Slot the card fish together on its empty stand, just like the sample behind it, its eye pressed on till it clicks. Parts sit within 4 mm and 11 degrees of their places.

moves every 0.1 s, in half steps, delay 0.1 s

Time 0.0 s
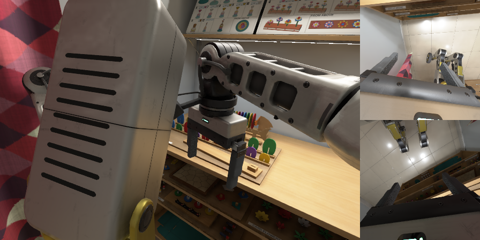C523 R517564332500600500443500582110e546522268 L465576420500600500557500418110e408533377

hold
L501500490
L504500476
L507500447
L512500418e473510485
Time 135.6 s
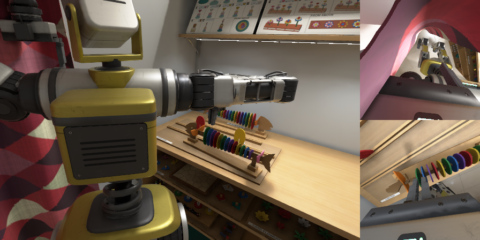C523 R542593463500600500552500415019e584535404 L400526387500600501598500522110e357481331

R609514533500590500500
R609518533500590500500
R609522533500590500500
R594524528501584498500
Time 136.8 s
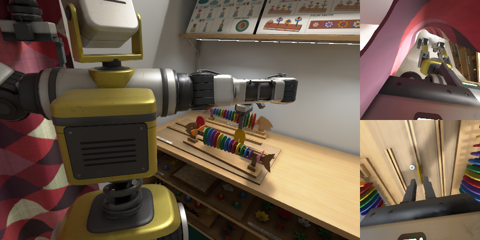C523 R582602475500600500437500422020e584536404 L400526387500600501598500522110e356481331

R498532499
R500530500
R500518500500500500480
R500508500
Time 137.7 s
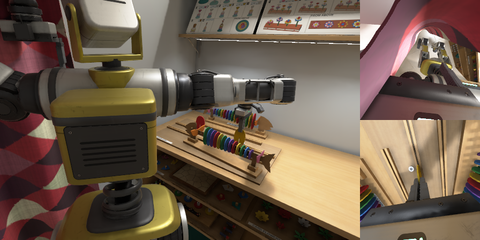C523 R581608475500600500437500422003e583537405 L400526387500600501598500522110e356481331

R489424496500488500500
R473424493500474500500
R449426490500450500500
R427426485500430500500
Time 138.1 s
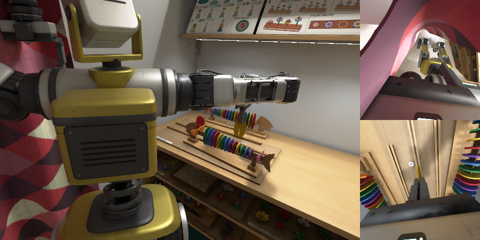C523 R578593474500600500445500416003e584534402 L400526387500600501598500522110e357481331

R406430480500420500500
R394438476498416499500
R388450476498414499500
R390462477499414502500
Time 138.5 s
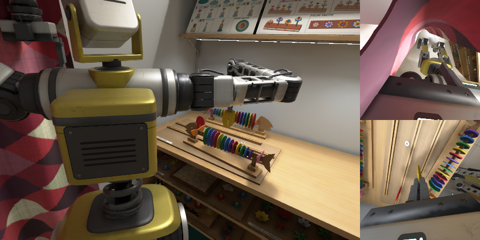C523 R559578470501600501500501400003e584533403 L400526387500600501598500522110e357481331

R400480478499416502500
R416500481497422501500
R439528487497442501500
R463550492499464502500
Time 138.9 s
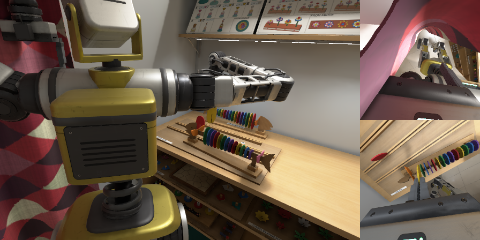C523 R540573465500600501554500416003e581534410 L400526387500600501598500522110e357481331

R484544497500484500500
R496526499
R500514500
R500508500
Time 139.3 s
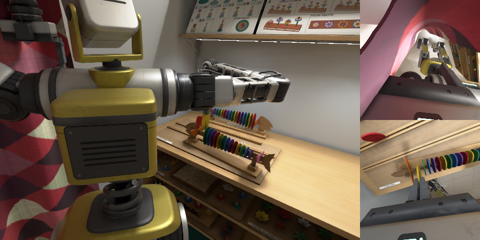C523 R533581464500600500572500431003e580536411 L400526387500600501598500522110e357481331

hold
hold
hold
R500506500
R497514501
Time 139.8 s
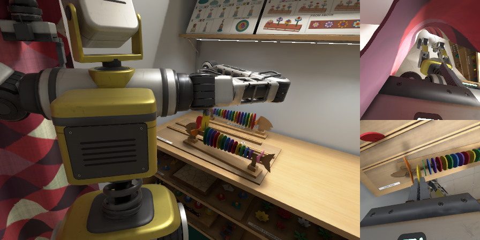C523 R533583464500600500572500430003e580536411 L400526387500600501598500522110e356481331

R497520501
R500526500
R500534500e503496497
R500542500
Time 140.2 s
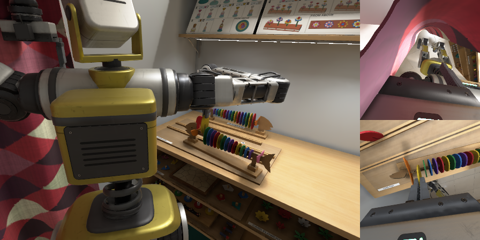C523 R532586464500600500572500430003e580537411 L400526387500600501598500522110e356481331

R500544500
R500544500
R500534500
R500524500
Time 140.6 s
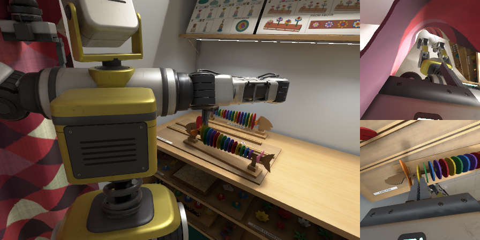C523 R532596464500600500572499430003e580537411 L400526387500600501598500522110e356481331

R500518500
R500512500
R500506500
hold
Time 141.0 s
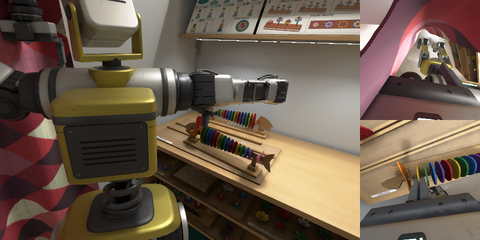C523 R532600464500600500572500430003e580538411 L400526387500600501598500522110e356481331

hold
R500502500500500500510
R500502500500500500506
hold
hold
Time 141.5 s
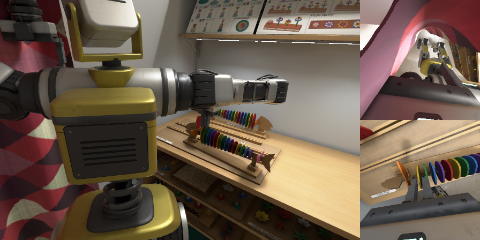C523 R532601464500600500572500430013e580538411 L400526387500600501598500522110e356481331

R500486500
R500464500
R500458513500512500500
R500468532500536500500
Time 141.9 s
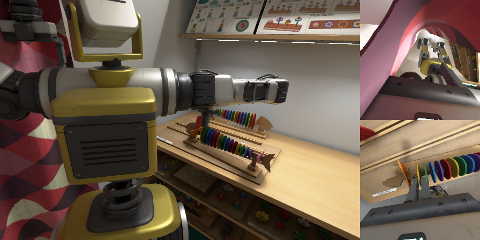C523 R532598464500600500572500430009e580538411 L400526387500600501598500522110e356481331

R501484561500560500511
R501496593500578500500
R502504612500588500500
R502512618500590500500e441510573
